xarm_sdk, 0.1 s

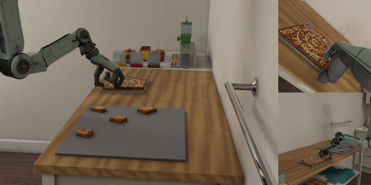R 487 248 15, 0 0 -100, 99 -17 0, 25, tips 22 26 129, 22 86 131, 8 54 76, -13 51 68. Base. Camera 331 -1643 513, 15 95 -26, 99 -15 1
arm.set_servo_cartesian([486.9, 248.5, 15.4, 179.8, -0.1, 80.3])
arm.set_gripper_position(188)
arm.move_thumb(22.4, 25.7, 128.9)
arm.move_index(22.5, 86.3, 130.8)
arm.move_middle(8.3, 54.2, 76.2)
arm.move_ring(-13.4, 51.5, 68.0)
base.move(0.0, 0.0, 0.0)

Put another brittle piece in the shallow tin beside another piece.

arm.set_servo_cartesian([486.9, 248.4, 15.6, 179.8, -0.1, 80.3])
arm.set_gripper_position(198)
arm.move_thumb(22.4, 24.7, 128.9)
arm.move_index(22.3, 87.3, 130.7)
arm.move_middle(8.3, 53.6, 76.4)
arm.move_ring(-13.4, 51.6, 68.0)
base.move(-0.1, 0.0, 0.0)
